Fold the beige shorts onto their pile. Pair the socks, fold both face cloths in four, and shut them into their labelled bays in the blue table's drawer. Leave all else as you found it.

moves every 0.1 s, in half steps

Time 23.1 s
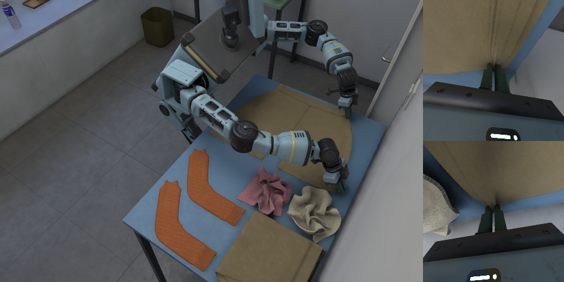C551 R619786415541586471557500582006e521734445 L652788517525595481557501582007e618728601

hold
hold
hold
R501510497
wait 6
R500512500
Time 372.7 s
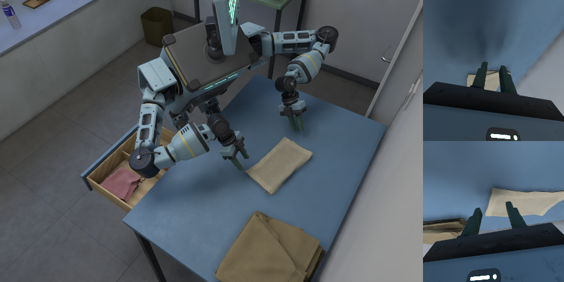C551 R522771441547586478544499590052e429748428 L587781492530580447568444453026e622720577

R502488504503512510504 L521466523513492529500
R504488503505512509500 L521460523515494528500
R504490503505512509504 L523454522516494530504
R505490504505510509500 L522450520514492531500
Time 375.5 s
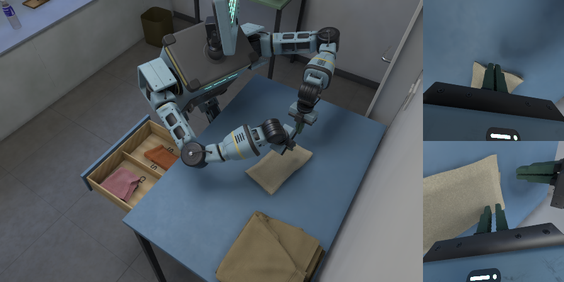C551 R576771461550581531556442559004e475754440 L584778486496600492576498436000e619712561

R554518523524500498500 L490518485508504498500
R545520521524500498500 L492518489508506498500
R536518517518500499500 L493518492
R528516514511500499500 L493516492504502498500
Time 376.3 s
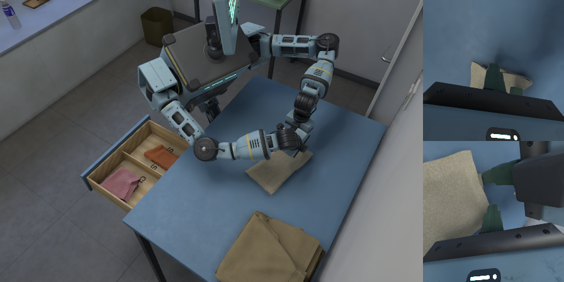C551 R589779467551574543556433549000e486757449 L582785483498600498574500433000e617714552

R506512503 L499508498
R504508503 L499506498
hold
hold
hold
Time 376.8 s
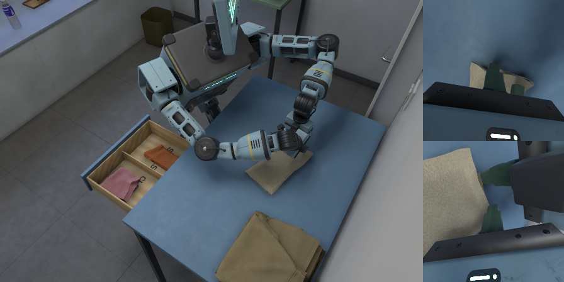C551 R590780468551574543555433549000e487757450 L582786483498600498574500433000e617715552

R497506499 L500504500
R497512499 L499508498
R499516498 L499510498
R500514500 L499508498
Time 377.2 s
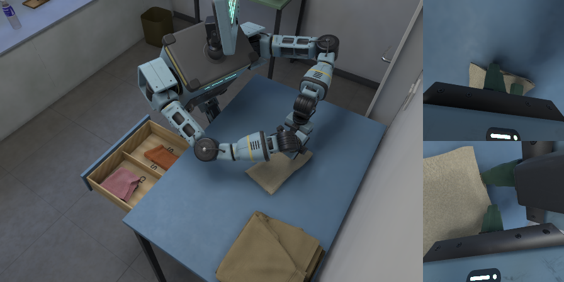C551 R589782467551574543556433549000e486758450 L582787483498600498574500433000e617715551

hold
R500502500
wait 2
R500500500
L500502500
L500504500
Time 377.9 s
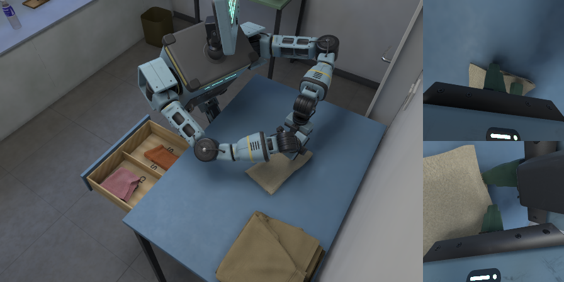C551 R589783467551574543556433549000e486759450 L582788482498600498574500433000e617716551

L500506500
L500506500
L500506500
L500506500
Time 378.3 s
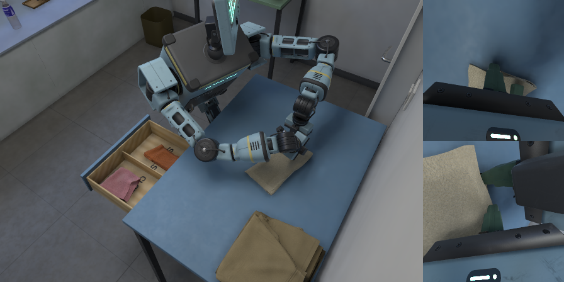C551 R589783467551574543556433549000e486759450 L582789483498600498574500433000e617716551

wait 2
L500506500
R500502500
hold
R500504500
hold
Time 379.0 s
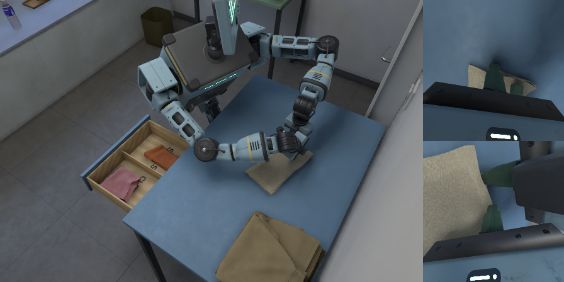C551 R589784468551574543555433549000e486759450 L582789482498600497574500433000e617716551

hold
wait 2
R502502499
R502504499
R500504500
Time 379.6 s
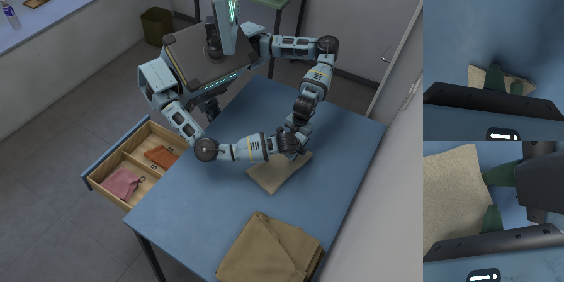C551 R589784467551574543556433549000e486759450 L582789482498600497574500433000e617716551

hold
hold
R500502500
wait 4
R501502497
R503502496
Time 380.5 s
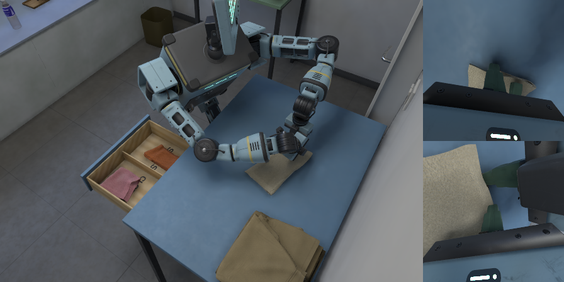C551 R589785467551574543556433549000e486759450 L582789482498600497574500433000e617716551

R506502494
R508500493
R507502492
R507502492
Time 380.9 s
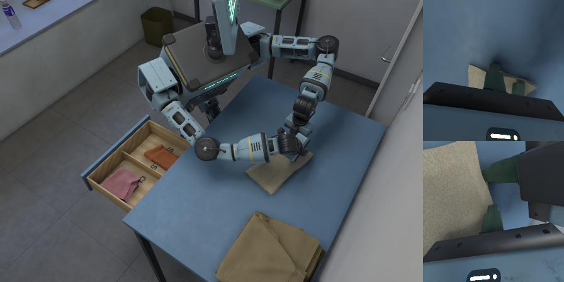C551 R590785466551574543555433549000e487759451 L582789482498600497574500433000e617716551

R509502491
R509502491
R507502492
R509500491
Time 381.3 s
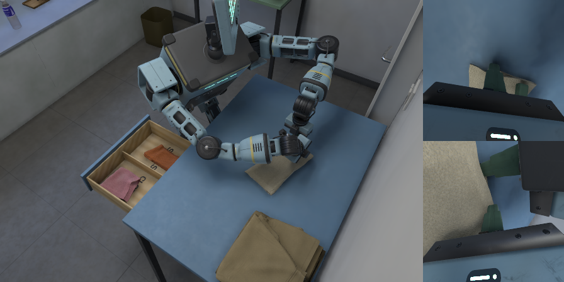C551 R592785465551574544555433549000e489757452 L582789482498600497574500433000e617716551

R509502491
R509502491
R507502492
R507502492
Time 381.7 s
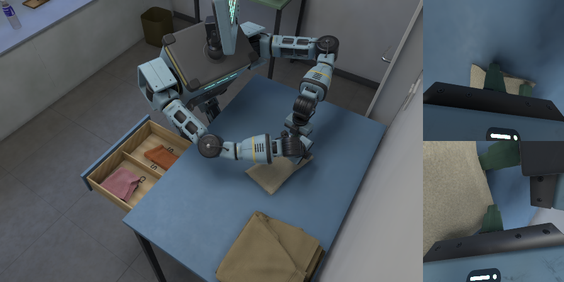C551 R593785463551574544556433549000e490756453 L582789482498600497574500433000e617716551

R507502492
R507502492500502500500
R506502494
hold
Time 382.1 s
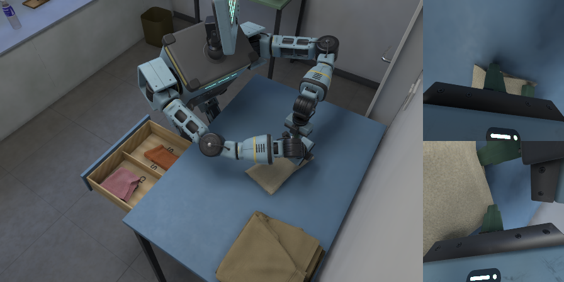C551 R594785462551574543556433549000e492755453 L582789482498600497574500433000e617716551

hold
hold
R497492499
R496486500
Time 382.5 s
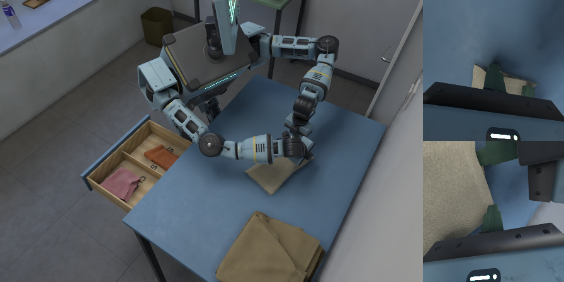C551 R594785462551574543556433549000e491755453 L582789482498600497574500433000e617716551

R491488505
R488494511
R484500513
R483500514
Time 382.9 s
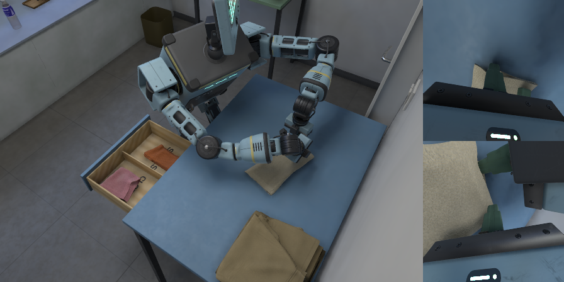C551 R591783464552574543556433549000e489756451 L582789482498600497574500433000e617716551

R484502513
R487504514
R491510509
R494514506
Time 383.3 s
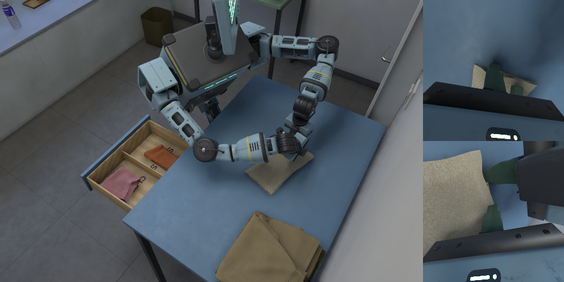C551 R589784466552574543556433549000e486759450 L582789482498600497574500433000e617716551

R497512504
hold
hold
R500502500
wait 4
R500504500
hold
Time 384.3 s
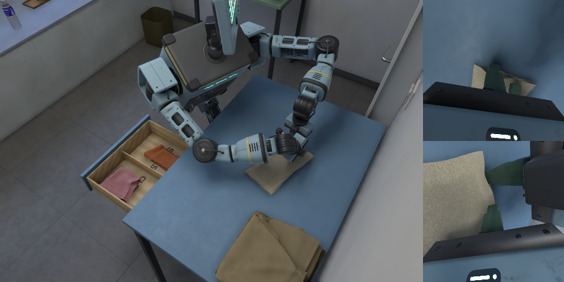C551 R589785467552574543556433549000e485760450 L582789482498600497574500433000e617716551

R500502500
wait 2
R502502499
R503502496
R504502495
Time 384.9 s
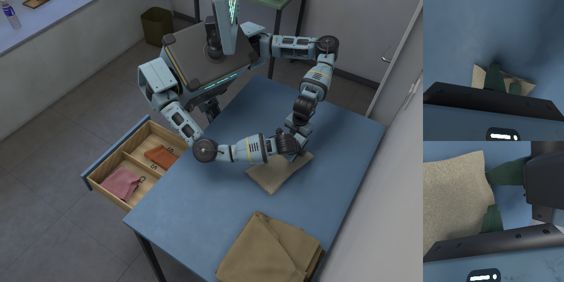C551 R589785466552574543556433549000e485760450 L582789482498600497574500433000e617716551

R506502494
R507502492
R509502491
R509502491
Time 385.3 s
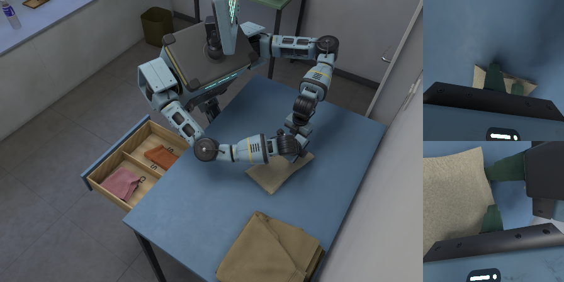C551 R589785465551574543556433549000e486759450 L582789482498600497574500433000e617716551

R509502491
R509502491
R509502491
R509502491
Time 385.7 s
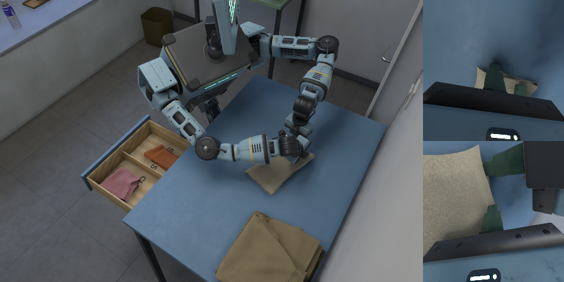C551 R591785464551574544556433549000e488758451 L582789482498600497574499433000e617716551

R509502491
R509502491
R509502491
R509502491
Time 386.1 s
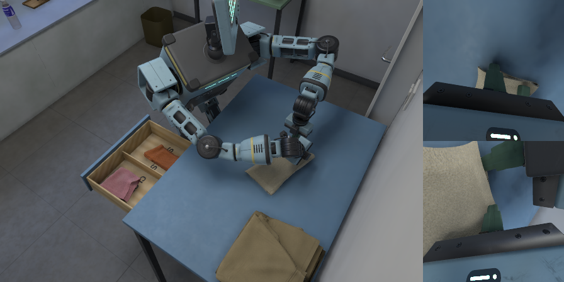C551 R592785462551574544556433549000e489756452 L582789482498600497574499433000e617716551

R509502491
hold
R504502495
hold
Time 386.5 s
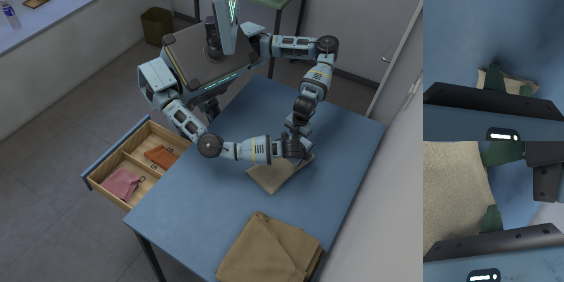C551 R593785461551574544556433549000e490755452 L582789482498600497574499433000e617716551

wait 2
R503502496
R506502494
R508502493
R509502491
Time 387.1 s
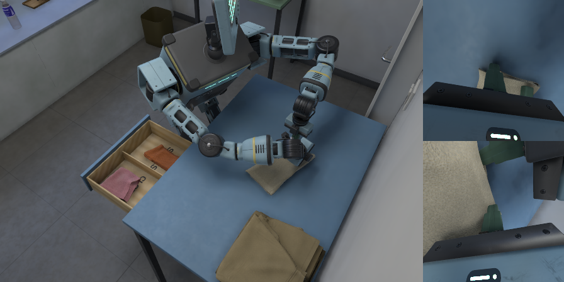C551 R594785461551574544556433548000e491755453 L582789482498600497574499433000e617716551

R509500491
R507502492
R505502493
hold
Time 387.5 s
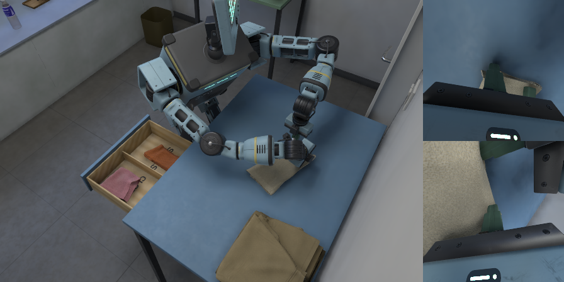C551 R595785460551574544556433549000e492754454 L582789482498600497574499433000e617716551

hold
hold
R502498499
R502494499
R502488499
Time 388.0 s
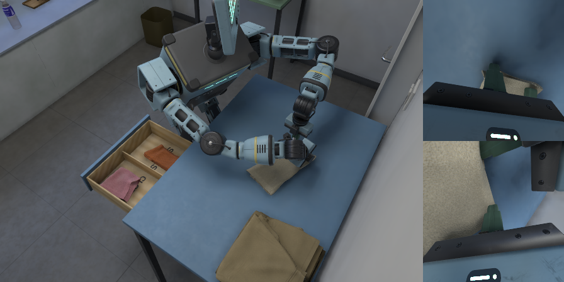C551 R595784459551574543556433549000e493753454 L582789482498600497574500433000e617716551

R500484500498500501510 L500504500500500500510
R495480498495500503507 L501502502500500500507
R488478495489500506509 L501496502500500500510
R479476491488500507500 L502488504
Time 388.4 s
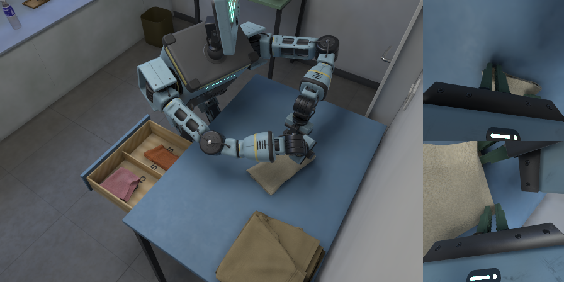C551 R594781459550577540557436551010e492751452 L582788483498600497574499433007e617716551

R471478488487502509507 L503480505500500500505
R469480485482502512500 L505474509499496503500
R467484481474502514508 L508472511497492504503
R466484480472502515500 L513472520497490504500
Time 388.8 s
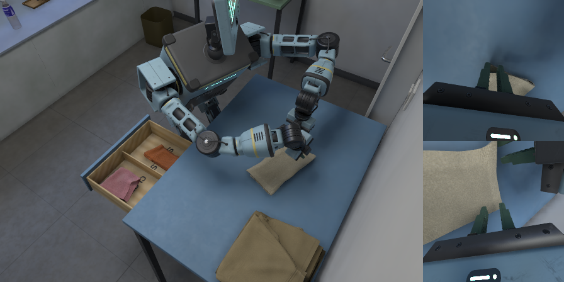C551 R587776455542587525564452560025e489746448 L583783485497600496577500436015e618714555

R464486476472504515508 L517470527497488504503
R463486474472504515500 L520468532496488502500
R464488476471502518508 L521468534495490503500
R466492480473502517500 L523466533496488505500
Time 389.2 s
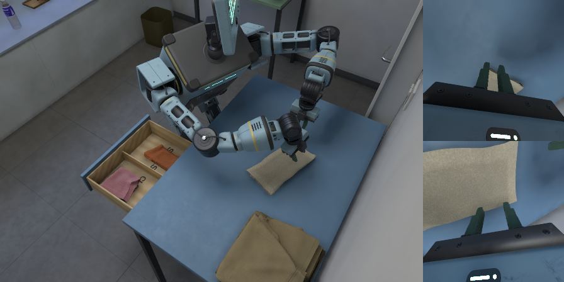C551 R580773451533594508569470566041e487740444 L587777491495600493581500442018e620713565

R470496482476502515507 L523466533497486504505e504488550
R473500483484502516500 L521468534500482500500
R476504486491502516507 L518468533502478499503
R479508486494500515500 L518468533503476501500
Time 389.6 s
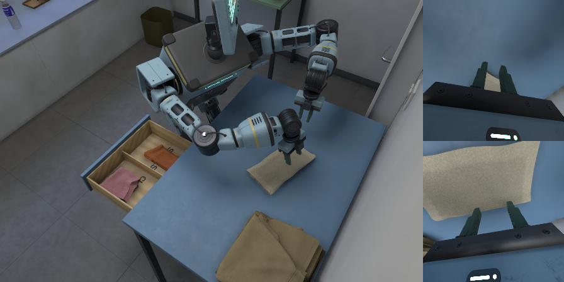C551 R573773447521598494573488567055e487736444 L592769499495600491590500455026e621711575

R480508488494500515506 L521468534503476501500
R483510489493502513500 L520468532502478499500
R485512494495502512504 L516472530500480500504
R491512496496500509500 L513478525500484500500
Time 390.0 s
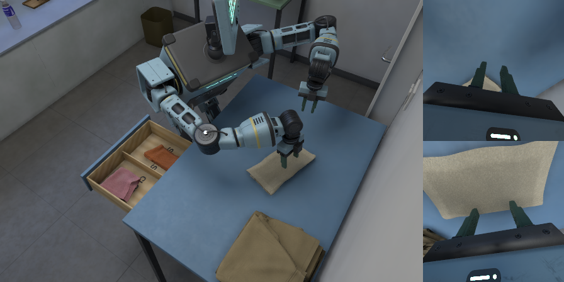C551 R570775445512599490574498567065e488735444 L596762505497600491595501470030e621710583

R494510497498500508500 L510486519502488499500
L506492511
hold
hold
hold
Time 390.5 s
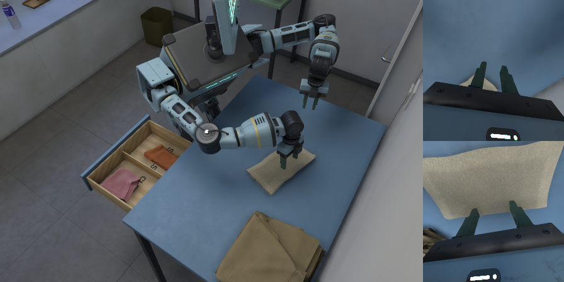C551 R569776445509599490574500567065e488735445 L597761507497600492597500474030e621710586

R500504500
R501510497500502500500
R503516496
R503520496501502502500
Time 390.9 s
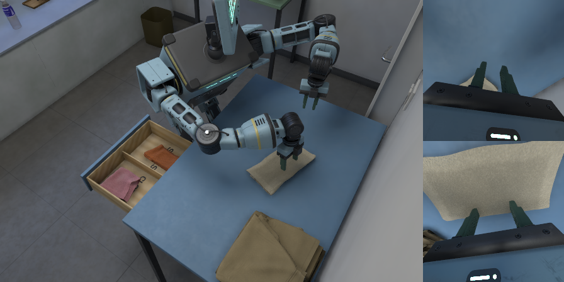C551 R569779444509599490575500566065e489736445 L597761507497600492597500474030e621710586

R503522494503504501500
R503522494503504501500
R504522495501504502500
R504520495501504502500
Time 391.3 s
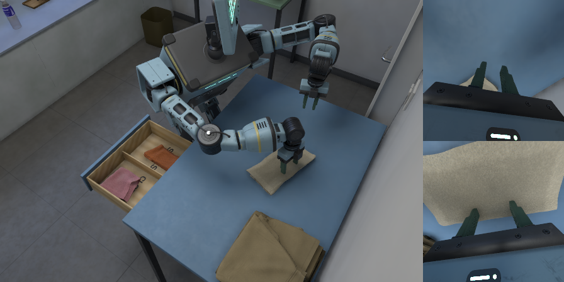C551 R570783443507599491577500564065e490738446 L597761507497600492597500474030e621710586

R503516496
R501512497
hold
hold
